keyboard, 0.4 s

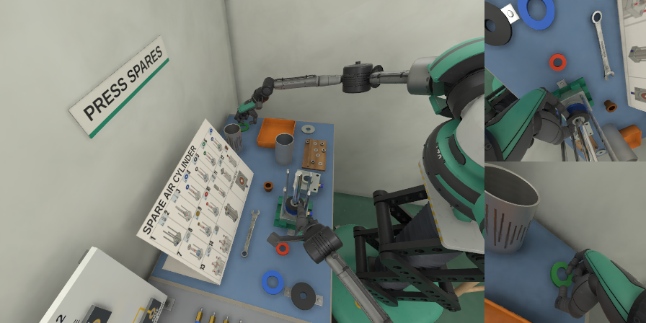R -47 704 876, 1 100 -1, -97 1 26, 12, tips 18 28 106, 17 66 108, 6 43 74, -10 40 66, -22 39 59. L 114 643 359, 5 24 97, 2 -97 24, 7, tips 16 -31 125, 16 -62 126, 7 -43 74, -10 -40 66, -21 -38 60. Base. Camera 729, -7 74 67, 100 10 0

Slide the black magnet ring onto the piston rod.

R> x1 L> w1
